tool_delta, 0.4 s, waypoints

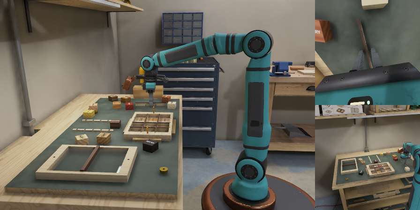R -40 429 1441, 0 100 0, -4 0 -100, 22. Base. Camera 466, 0 29 96, 100 1 0

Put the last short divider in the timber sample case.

R500500500500500500478
